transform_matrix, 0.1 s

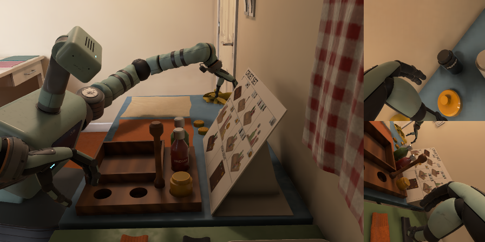R 417 -354 172, 38 14 -91, 52 79 33, 40, tips 13 13 104, 18 66 105, 4 65 105. L 661 484 94, -1 0 -100, -100 1 1, 72, tips 12 4 105, 18 -82 105, 4 -81 105. Base. Camera 671 -783 482, -15 92 -37, 99 15 -2
right matrix: -0.768 0.516 0.380 0.417 0.599 0.789 0.139 -0.354 -0.228 0.334 -0.914 0.172; gripper: 0.040; thumb: 0.013 0.013 0.104; index: 0.018 0.066 0.105; middle: 0.004 0.065 0.105
left matrix: -0.006 -1.000 -0.005 0.661 -1.000 0.006 -0.005 0.484 0.005 0.005 -1.000 0.094; gripper: 0.072; thumb: 0.012 0.004 0.105; index: 0.018 -0.082 0.105; middle: 0.004 -0.081 0.105
base: 0.000 0.000 0.000

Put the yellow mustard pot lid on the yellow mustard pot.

right matrix: -0.768 0.516 0.380 0.417 0.599 0.788 0.140 -0.355 -0.228 0.335 -0.914 0.172; middle: 0.004 0.066 0.105
left matrix: -0.006 -1.000 -0.001 0.668 -1.000 0.006 -0.002 0.486 0.002 0.001 -1.000 0.076; gripper: 0.073; thumb: 0.013 0.004 0.105; middle: 0.004 -0.082 0.105
